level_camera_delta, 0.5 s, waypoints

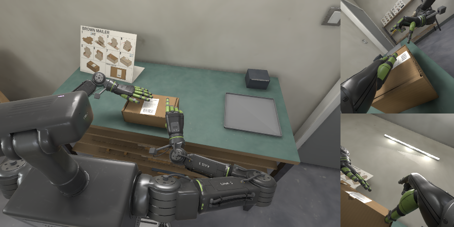R -19 619 588, -13 32 94, -3 -95 31, 69, tips 15 -12 123, 15 101 125, 6 43 74, -10 40 66, -21 39 60. L -198 702 713, 38 92 -6, -91 38 13, 29, tips 56 -104 74, 27 -143 98, 4 -153 102, -17 -144 98, -40 -123 85. Base. Camera 1564, -1 73 68, 100 2 0

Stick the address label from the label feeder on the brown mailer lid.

R563490504471496497500t500500500i500504498m500500500r500500500l500500500 L500500500500500500501t500500500i500499499m500500500r500500500l500501500 B500500500
